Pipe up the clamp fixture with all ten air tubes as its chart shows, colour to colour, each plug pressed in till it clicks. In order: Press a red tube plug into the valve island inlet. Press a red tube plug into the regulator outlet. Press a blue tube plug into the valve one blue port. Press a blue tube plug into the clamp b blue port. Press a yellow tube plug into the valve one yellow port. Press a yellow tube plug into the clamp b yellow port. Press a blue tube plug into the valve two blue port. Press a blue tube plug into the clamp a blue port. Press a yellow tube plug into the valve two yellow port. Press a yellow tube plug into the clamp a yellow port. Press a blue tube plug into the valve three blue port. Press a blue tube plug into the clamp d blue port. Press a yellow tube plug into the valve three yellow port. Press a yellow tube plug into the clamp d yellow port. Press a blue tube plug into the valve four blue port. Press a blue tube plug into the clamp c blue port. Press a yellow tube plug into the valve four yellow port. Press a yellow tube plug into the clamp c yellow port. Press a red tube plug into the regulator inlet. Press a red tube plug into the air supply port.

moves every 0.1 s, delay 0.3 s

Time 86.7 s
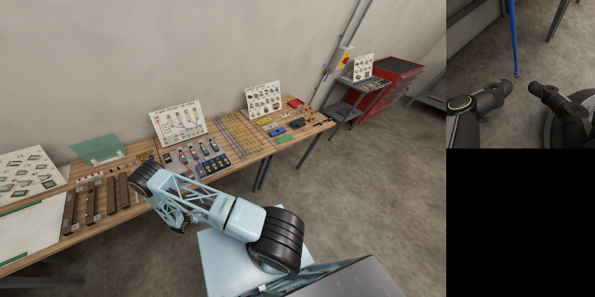C549 R458796360534570562588499452023t500476676i530625657m500522678r470625657e425633328 E483549

hold
hold
R501503503499501500500
R502507506499503499500
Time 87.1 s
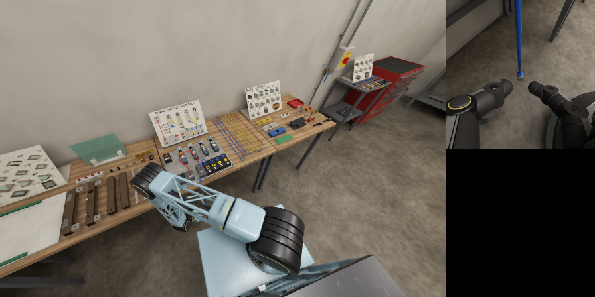C549 R458801362533570563589500454023t500476676i530625657m500522678r470625657e425637329 E483549

R503511510499504499500e507510512
R503514511500504499500e509514514
R505514511500503499500e508513512
R506513510499502499500e506513508
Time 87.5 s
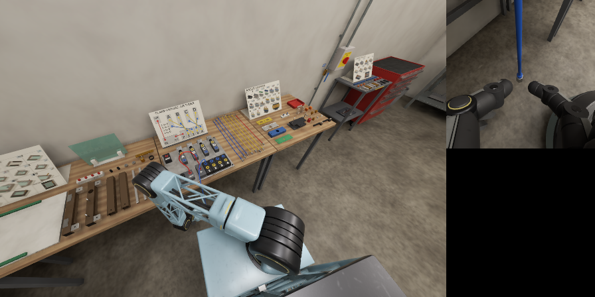C549 R458803364535571561587499451023t500476676i530625657m500522678r470625657e426638330 E483549

R506511509
R505509508500500500500
R504506506
R502504504
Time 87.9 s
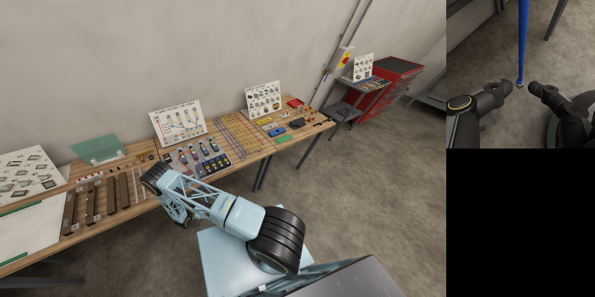C549 R461808368539570559585497448023t500476676i530625657m500522678r470625657e429644335 E483549

hold
hold
hold
Rt500503500m500496500
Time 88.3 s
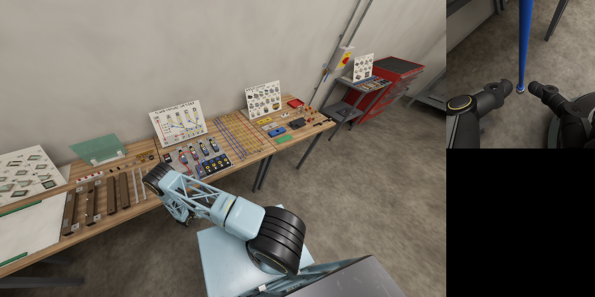C549 R462811371539570560585497448023t500476676i530625657m500522678r470625657e430647336 E483549

Rt500505500m500494500
hold
Rt500505500m500494500
Rt500505500m500494500
Rt500505500m500494500
Rt500504498i500499501m500492496r500499501
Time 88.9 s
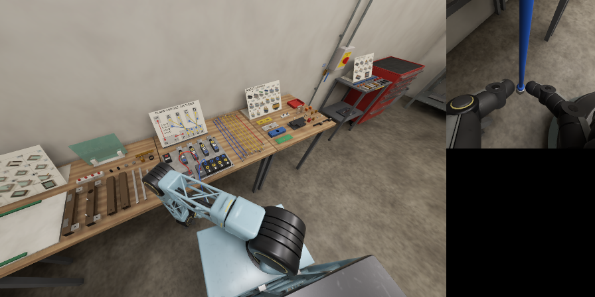C549 R462811371539570560585497448014t500479676i530625657m500517678r470625657e430647336 E483549

Rt500513494i500493506m500478489r500495504
Rt500521489m500466480r500493506
Rt500523488i500492506m500465479r500493506
Rt500523489i500492506m500464480r500492506
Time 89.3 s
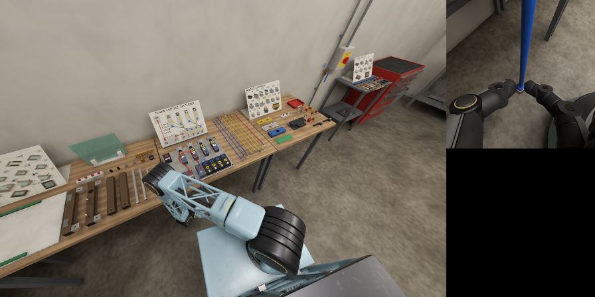C549 R462811371539570560585497448009t500482676i530625657m500514679r470624657e430647336 E483549

Ri500492506r500492506
Ri500492505r500492506
Ri500492505r500492505
Ri500492505r500492505
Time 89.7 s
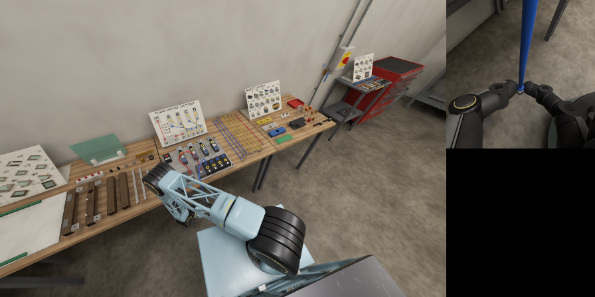C549 R462811371539570560585497448006t500484675i530616664m500513678r470617664e430647336 E483549

R499497497500499500500i500492505
R497491492501497500500i500492505r500494503
R494480483503494499500i500493504
R491468473505491498500r500496502e482478470
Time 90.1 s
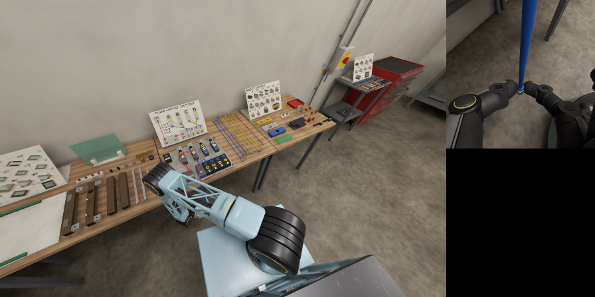C549 R462811371539570560585497448006t500484675i530606670m500513678r470606671e430647336 E483549

R487455464506488498500r500495502
R483445458507486498500
R481438459506489499500
R481435468i500499500r500497501e491442471
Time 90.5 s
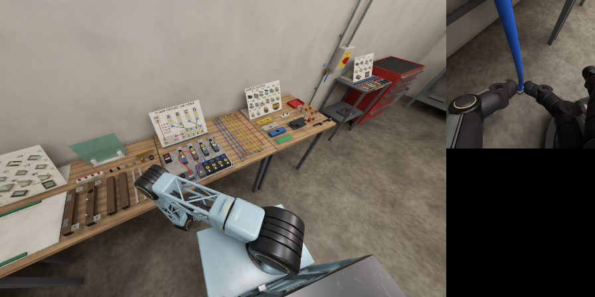C549 R460803364534568565589498455006t500484675i530598675m500513678r470600674e426641328 E483549

R482435482501503500500e502436493
R484440493499510500500e511435511
R485444500497514501500i500498500e519436522
R485444504496517502500
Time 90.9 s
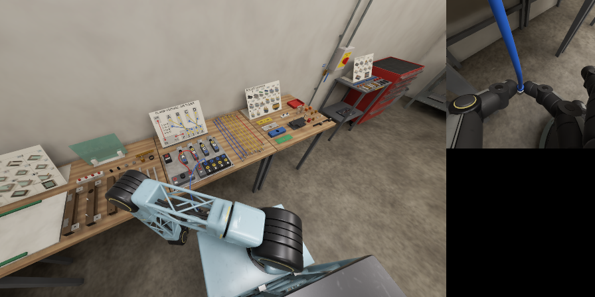C549 R452778349524563574595500469006t500484675i530597676m500513678r470596676e418621311 E483549

R486443507495518502500
R486441508495519503500
R489438512495522503500
R492435516494524504500
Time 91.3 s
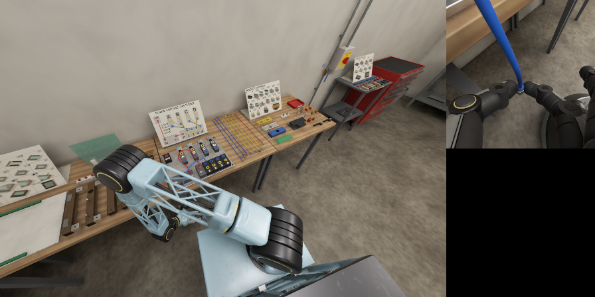C549 R445753347534566566588501453006t500484675i530594676m500513678r470594676e425593317 E483549

R497432522494527505500
R505430528495529506500
R512429533496531506500
R517428538496532506500
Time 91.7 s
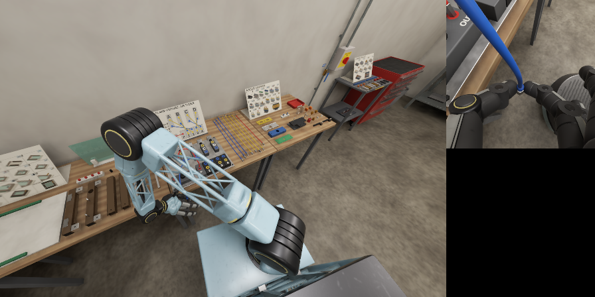C549 R441728350548573549571501430006t500484675i530594676m500513678r470594676e442568329 E483549

R519427541496534507500
R520428542497535507500
R518432544499535507500
R514439547500535507500
